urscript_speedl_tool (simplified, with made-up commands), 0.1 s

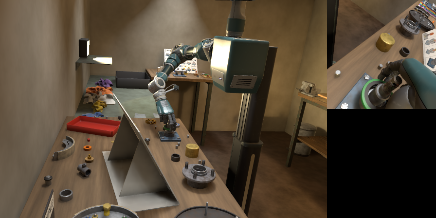R 73 493 1314, 18 98 4, 34 -2 -94, 61, tips 15 9 124, 24 85 125, 6 85 125, -10 42 56, -22 41 51. Base. Camera 555, 2 29 96, 100 -8 0

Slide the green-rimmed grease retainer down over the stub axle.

speedl(in_tool([-0.001, -0.005, 0.026, 0.00, 0.00, 0.00]), a=5)
rq_move(132)
set_thumb([0.000, 0.000, 0.000])
set_index([0.000, 0.000, 0.000])
set_middle([0.000, 0.000, 0.000])
set_ring([0.000, 0.000, 0.000])
set_little([0.000, 0.000, 0.000])
set_base([0.000, 0.000, 0.00])
